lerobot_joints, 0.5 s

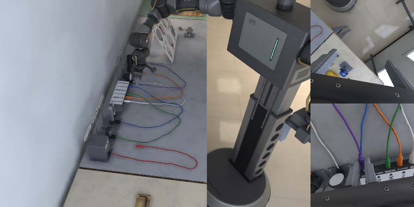R joints 69 60 -97 91 -61 -18 155, 480 -482 936, 11 -8 -99, 60 80 0, 11. L joints -18 134 21 114 -68 36 137, 416 453 1332, 0 0 -100, 0 100 0, 110. Torso joints 920. Camera 993 658 1956, -35 -63 -69, -87 48 0
{"right_j1.pos": 68.5, "right_j2.pos": 59.8, "right_j3.pos": -96.8, "right_j4.pos": 90.6, "right_j5.pos": -60.9, "right_j6.pos": -18.1, "right_j7.pos": 155.3, "right_grip.pos": 10, "left_j1.pos": -17.7, "left_j2.pos": 133.8, "left_j3.pos": 21.3, "left_j4.pos": 114.1, "left_j5.pos": -68.3, "left_j6.pos": 36.0, "left_j7.pos": 136.5, "left_grip.pos": 100, "t1.pos": 920.0}

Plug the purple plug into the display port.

{"right_j1.pos": 66.6, "right_j2.pos": 53.2, "right_j3.pos": -96.4, "right_j4.pos": 81.3, "right_j5.pos": -58.9, "right_j6.pos": -17.0, "right_j7.pos": 152.4, "right_grip.pos": 0, "left_j1.pos": -17.6, "left_j2.pos": 133.8, "left_j3.pos": 21.3, "left_j4.pos": 114.1, "left_j5.pos": -68.3, "left_j6.pos": 36.1, "left_j7.pos": 136.5, "left_grip.pos": 100, "t1.pos": 920.0}
